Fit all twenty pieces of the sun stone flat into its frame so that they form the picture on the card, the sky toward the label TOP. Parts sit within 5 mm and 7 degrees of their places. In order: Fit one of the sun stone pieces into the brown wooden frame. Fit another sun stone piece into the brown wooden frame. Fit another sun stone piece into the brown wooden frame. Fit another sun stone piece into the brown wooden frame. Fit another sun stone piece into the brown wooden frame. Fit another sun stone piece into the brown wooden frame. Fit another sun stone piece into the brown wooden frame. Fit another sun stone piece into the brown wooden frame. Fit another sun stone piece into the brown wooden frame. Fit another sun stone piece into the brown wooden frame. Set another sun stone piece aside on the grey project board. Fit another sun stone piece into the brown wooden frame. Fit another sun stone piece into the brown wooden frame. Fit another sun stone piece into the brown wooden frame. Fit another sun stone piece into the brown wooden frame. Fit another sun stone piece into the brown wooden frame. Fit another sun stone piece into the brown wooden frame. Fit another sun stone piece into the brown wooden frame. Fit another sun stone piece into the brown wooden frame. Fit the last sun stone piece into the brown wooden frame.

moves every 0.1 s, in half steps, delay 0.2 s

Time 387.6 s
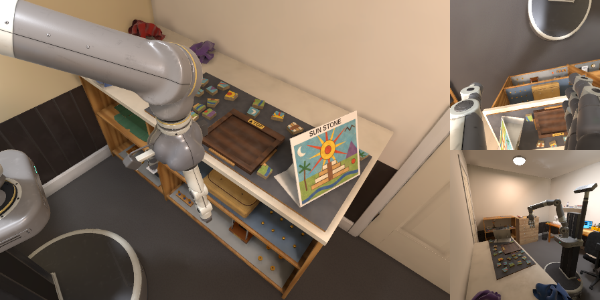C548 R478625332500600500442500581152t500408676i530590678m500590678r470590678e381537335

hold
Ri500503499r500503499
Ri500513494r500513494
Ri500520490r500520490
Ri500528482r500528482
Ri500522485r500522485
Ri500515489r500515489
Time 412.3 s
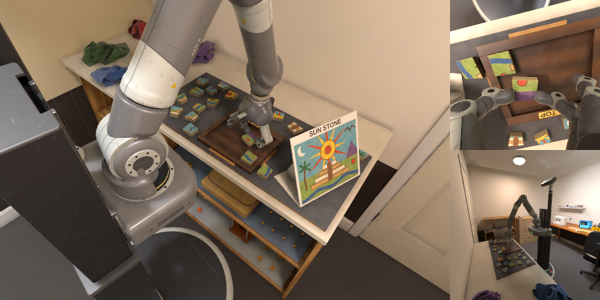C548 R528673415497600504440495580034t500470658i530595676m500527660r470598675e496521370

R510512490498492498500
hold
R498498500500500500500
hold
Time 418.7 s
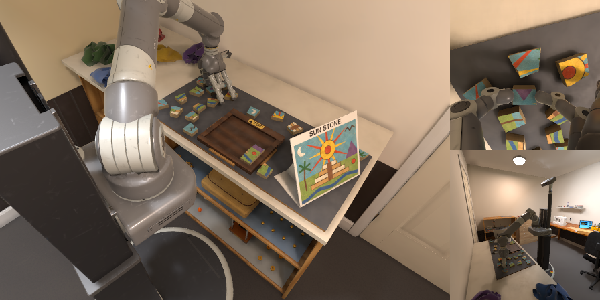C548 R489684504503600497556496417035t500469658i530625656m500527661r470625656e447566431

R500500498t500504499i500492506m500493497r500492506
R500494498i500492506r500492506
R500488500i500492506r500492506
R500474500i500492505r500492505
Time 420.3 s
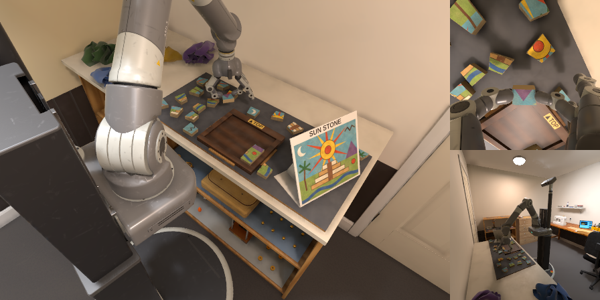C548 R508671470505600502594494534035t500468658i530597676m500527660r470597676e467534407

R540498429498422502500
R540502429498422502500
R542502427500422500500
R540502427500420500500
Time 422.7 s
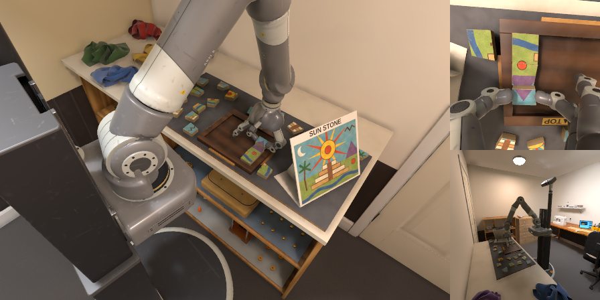C548 R536680416496600503424495564035t500468658i530597676m500527660r470597676e506528370

R500502496t500499500m500501500
Rt500497500m500502500
R500498498m500503500
Rt500499500i500512493m500504500r500512493
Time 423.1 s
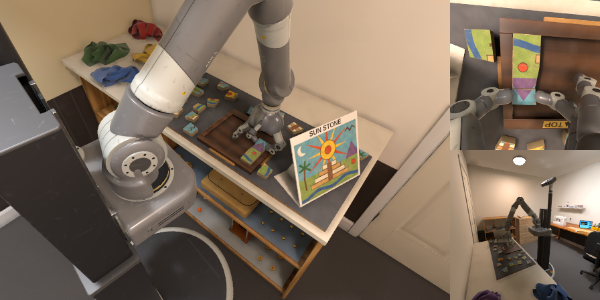C548 R536681415496600504423495564035t500468658i530597676m500527660r470597676e507528370

Ri500520488r500520488
Ri500520487r500520487
Ri500513490r500513490
R500498500i500506495r500506495
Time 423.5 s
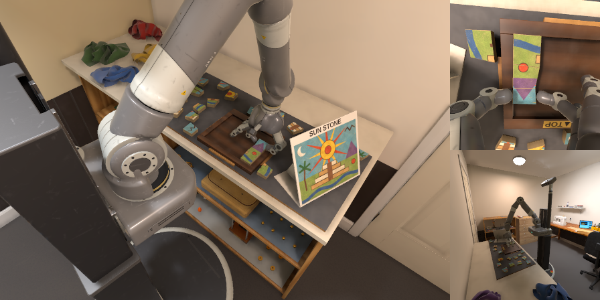C548 R536681415496600504423495564041t500466658i530611668m500531660r470611668e507528370

R500492500r500508493
R496482504500504500500i500506495
R473464523500518500500r500508493
R447450545500536500500i500505496r500505496
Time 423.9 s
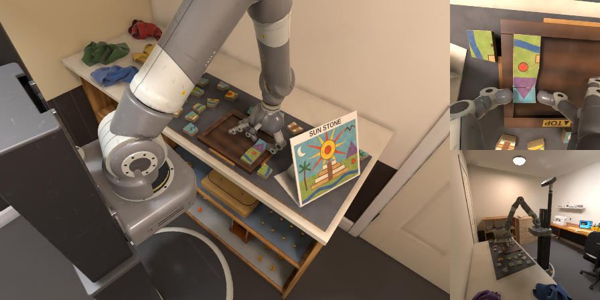C548 R536680415496600504423495564041t500467658i530618663m500531660r470619662e507528370

R424456564498550500500i500505496r500504496
R412472576498558500500i500505496
R408484579500562502500i500503497r500501499
R406490579500564502500
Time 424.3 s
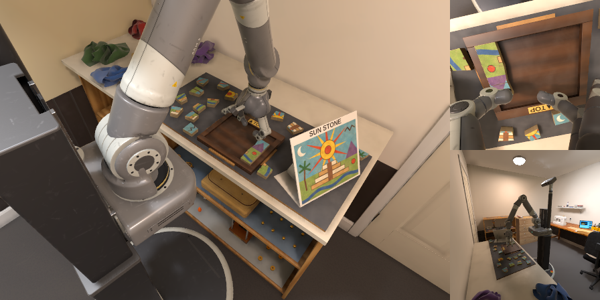C548 R523671427498600504446495584041t500467658i530622659m500531660r470624658e495522373

R406494577500564500500
R406496579500564500500
R406498579502562500500
R408500579502562500500
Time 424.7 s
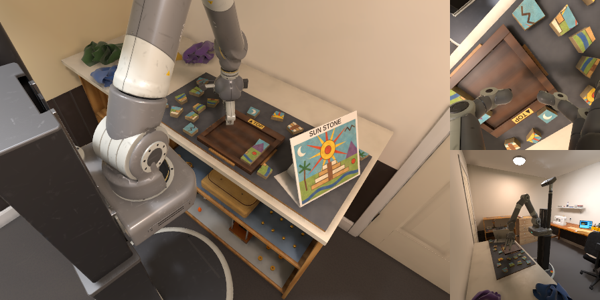C548 R500668447500600504500496600041t500467658i530625657m500531660r470625657e478522387

R408500579500564500500
R406502579500564500500
R406506579502562500500
R408508577502562500500e423534548
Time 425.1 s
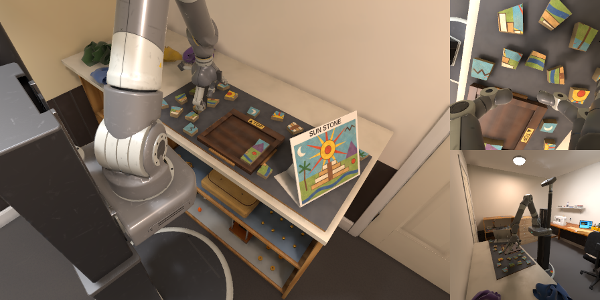C548 R482669463502600504542496590041t500467658i530625657m500531660r470625657e466524396

R416512572502558500500
R426516562502548500500
R449518543502534500500
R471518525502520500500
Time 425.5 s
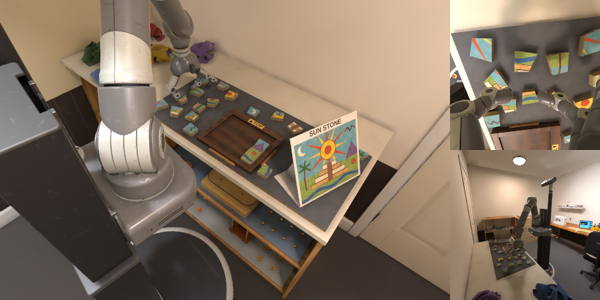C548 R462671480504600503578495562041t500467658i530625657m500531660r470625657e450532407

R488510512502508500500
hold
hold
hold
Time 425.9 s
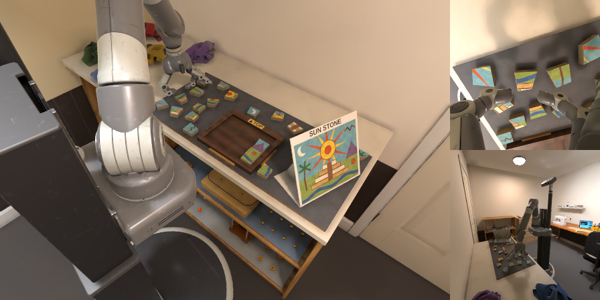C548 R457674485504600502586495550041t500467658i530625657m500531660r470625657e444537412

R502500500500480500500t500498500m500502500
R502498502500460500500
R502496502500444500500
R502498500500430500500
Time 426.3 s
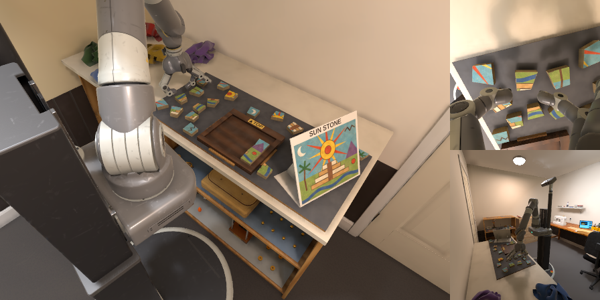C548 R457674485504600503580495560042t500466658i530625657m500532660r470625657e445537411

R502498500500426500500
R502498502500426500500
R502500504500428500500
R502504504500428500500
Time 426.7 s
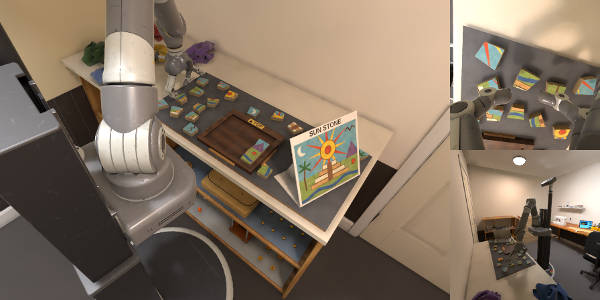C548 R457673485502600505538495592045t500465658i530625657m500533660r470625657e451536411

R502508502500426500500
R504510502500428500500
R504514502498434502500
R502518502498442502500
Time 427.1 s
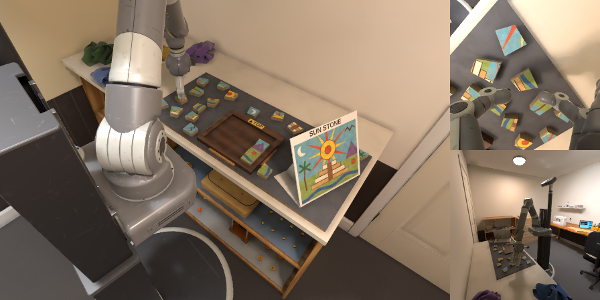C548 R457675486500600505482495598045t500465658i530625657m500533660r470625657e460536411

R500516502500458500500
R500516500502474500500
R500526500502488500500
R500536500t500502500m500498500
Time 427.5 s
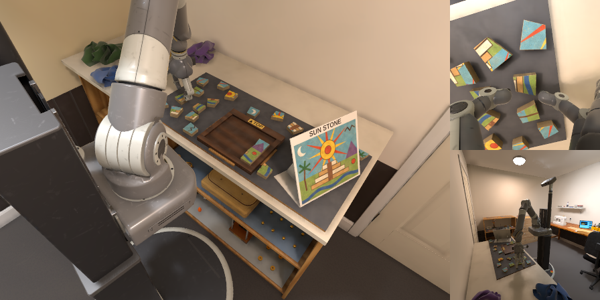C548 R457678487497600504445495584045t500465658i530625657m500533660r470625657e466540413

R500530500t500499500i500499501m500497499r500499501
R500514500t500503499i500493506m500493498r500494505
R500504498t500506500i500501500m500495500r500499500
Rm500500501r500501499
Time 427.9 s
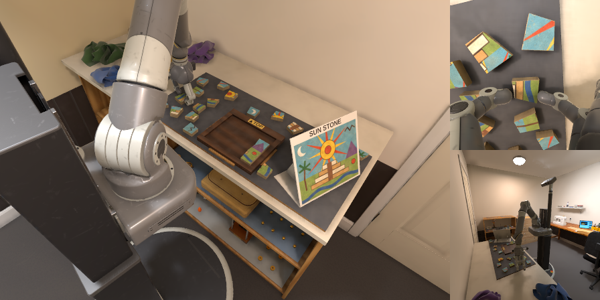C548 R458685487497600504443495582041t500466658i530623658m500530660r470623658e467543416

Rt500505500m500502501
Rt500501499i500501500m500497499r500501499
Rt500501498i500494505m500492497r500494505
Rt500501498i500493506r500493506
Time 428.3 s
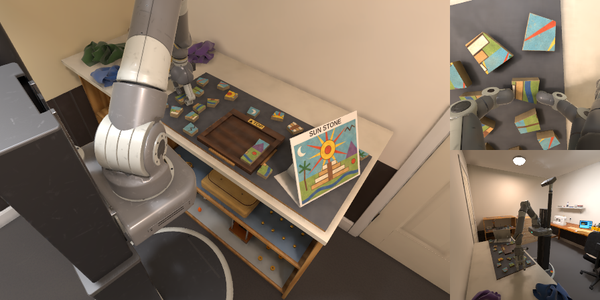C548 R458685486497600505443495582037t500469658i530625657m500530660r470624657e467543416

R500494500t500503498i500489509r500492506
R500486500i500493505r500492506
R500474500i500495503r500492506
R502464496498506500500i500498501r500492505
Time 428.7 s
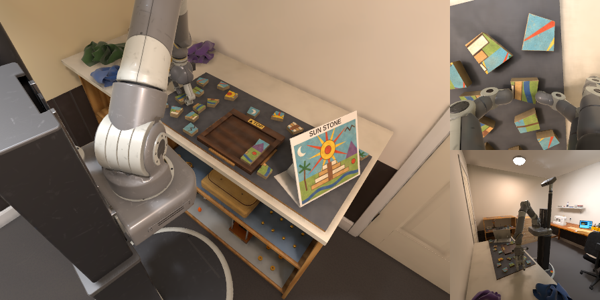C548 R457684487497600505443495582037t500468658i530613667m500528660r470616663e467543416

R515458480500532500500i500501499r500492505
R529460463500560500500i500503498r500492505
R535470453500574500500r500492505
R537482451498580500500r500492505
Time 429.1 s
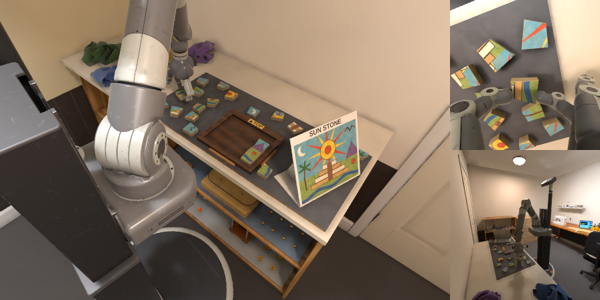C548 R460676484498600505458495591037t500468658i530604673m500528660r470607670e466538412

R537490451498580500500r500492504
R537492451500580500500
R535492451500580500500
R537494451498580500500
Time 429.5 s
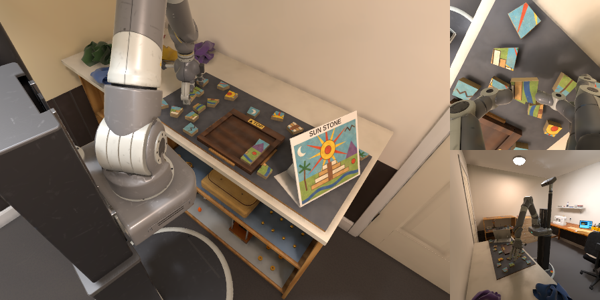C548 R468672473501600505519495598037t500468658i530604673m500528660r470598675e462530404

R537496451498582500500
R537496451500580500500
R537496451500580500500
R537498451498580500500
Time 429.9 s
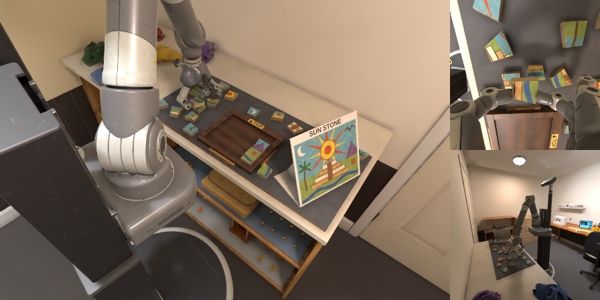C548 R476671462503600504574495567037t500468658i530604673m500528660r470596676e458526399

R535500453498580500500e478494491
R537498453500580500500
R537498451500580500500
R537500451498580500500
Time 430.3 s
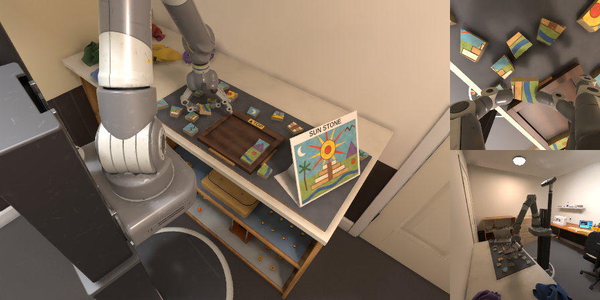C548 R485671449504600501600496503037t500468658i530604673m500528660r470596676e454523395

R537502451498580500500
R537502451498580498500
R537502451498582498500
R537502451500582500500
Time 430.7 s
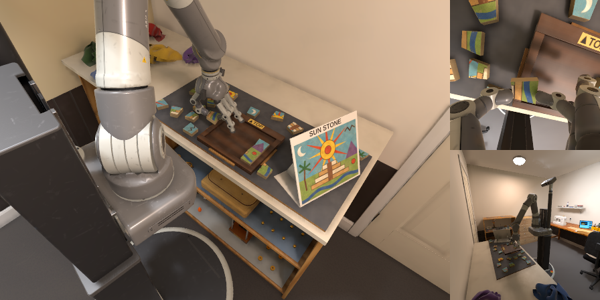C548 R494671438504600498582496443037t500468658i530604673m500528660r470596676e453522394

R539502453500580500500
R539502451498578500500
R537504451498578500500
R537506451500580498500
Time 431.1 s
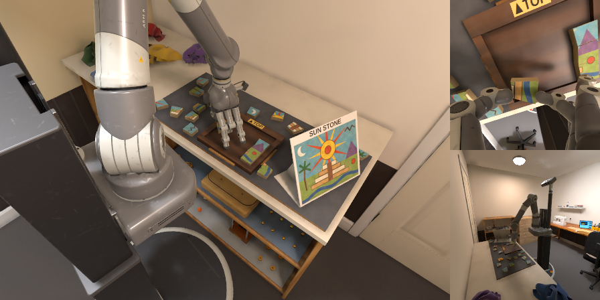C548 R501671428501600496539496408037t500468658i530604673m500528660r470596676e453523395

R537508451500580498500
R537508453498578500500
R535510455498572500500
R531514461500564500500
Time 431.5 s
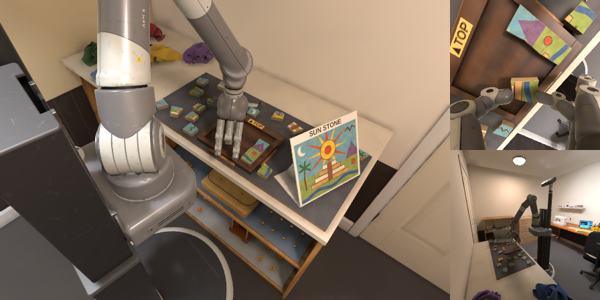C548 R509673417499600496477496403037t500468658i530604673m500528660r470596676e454525397

R521514473500546500500
R513514482498526498500
R506510492498512498500
hold
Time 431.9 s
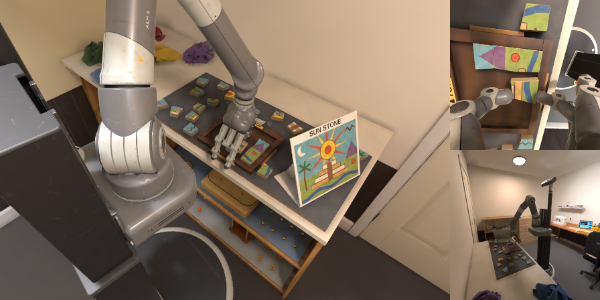C548 R515676410497600496439495421037t500468658i530604673m500528660r470596676e457528402

hold
hold
R498498500502498500500
R498500498
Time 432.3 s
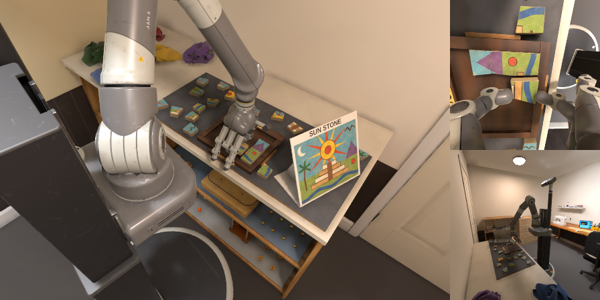C548 R516677409497600496436495423037t500468658i530604673m500528660r470596676e457529403

R498510498
R498522500
R502524500
R502518498t500503499i500503498m500495498r500499500
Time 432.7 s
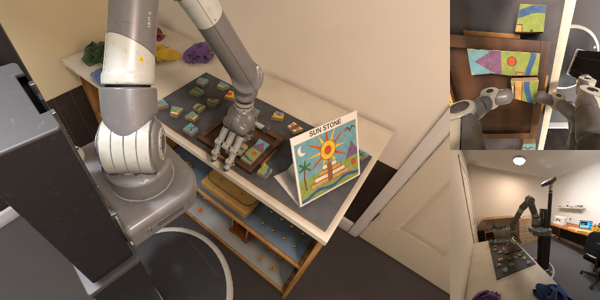C548 R515678409497600497436496423037t500468658i530604673m500528660r470596676e458529403

R502508494500500502500t500501500i500501499m500498500
Rt500499500i500501500m500501500r500501500
R500500498t500498500m500502500r500501500
R500498498t500497500i500502499m500503500
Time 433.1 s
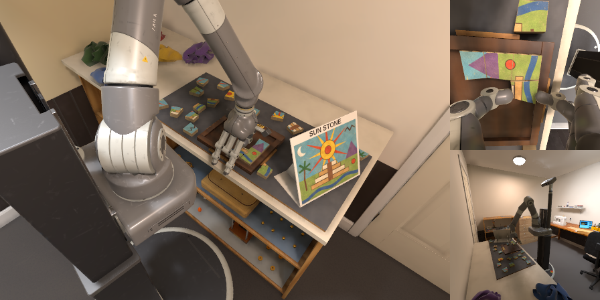C548 R516681408496600496437495423037t500468658i530603674m500528660r470595676e461532406

Rt500498500i500506496m500503500r500506497
Ri500511492r500516491
Ri500515489m500502500r500518489
Ri500514489r500516489
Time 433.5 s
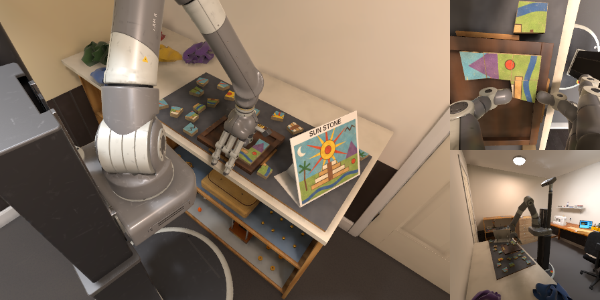C548 R516681408496600496437495423042t500466658i530606671m500531660r470599675e461531405

Ri500510492r500514490
R500494500i500506495r500510492
R496482502500496500500t500498500m500502500r500507495
R480460511500482498500r500502498
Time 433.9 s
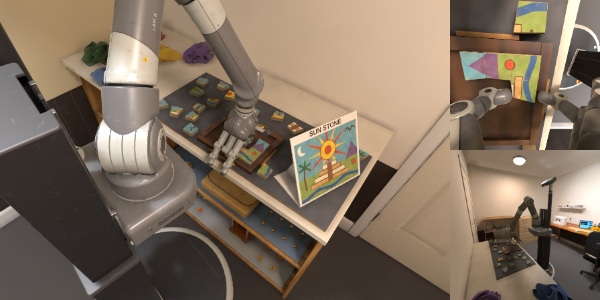C548 R516681408496600496437495423043t500465658i530623659m500532660r470622659e461531405

R461446523500464498500i500501499r500504496
R445456534500448500500r500502498
R433474544498436500500
R429486548498432500500
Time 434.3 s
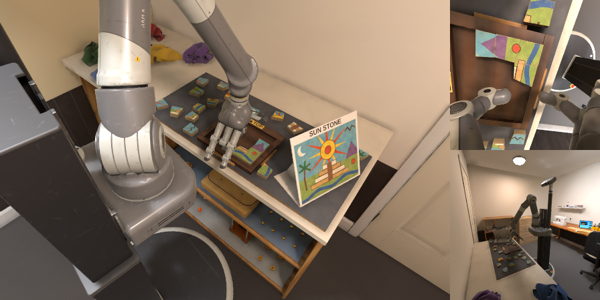C548 R509672412498600497453496412047t500464658i530624658m500534660r470624657e454525399

R427492548500430500500
R427496546500430500500
R427500546500432502500
R427504548500432502500
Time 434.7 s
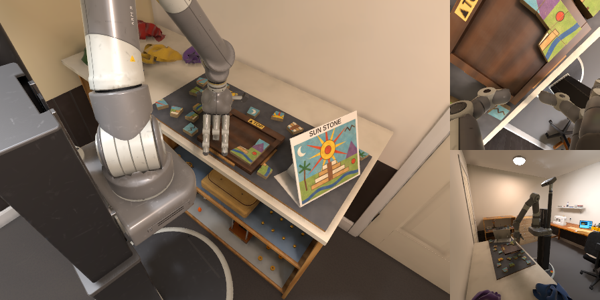C548 R494669422501600495505495400047t500464658i530623658m500534660r470625657e446521392

R429506546500434500500
R433510542502438500500
R443512536502446502500
R461518525500464502500
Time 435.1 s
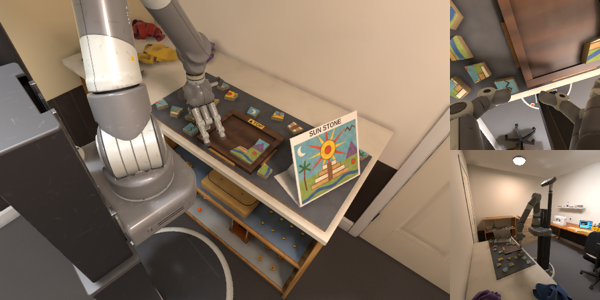C548 R476671434504600496559495420047t500464658i530623658m500534660r470625657e440521390

R478518513500480502500
R490512506
R498504500502498500500
hold
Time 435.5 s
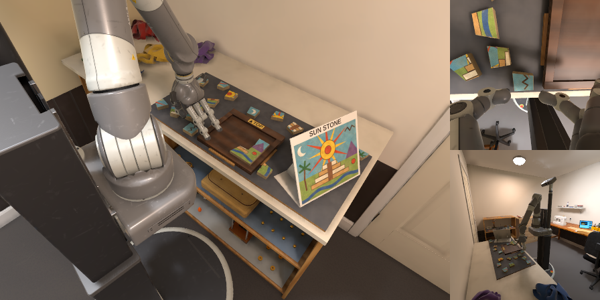C548 R470674438504600496574495433047t500464658i530623658m500534660r470625657e439523393

hold
R500536500
R500568502t500503500m500498500
R500554502t500501500i500500499m500497499r500498501
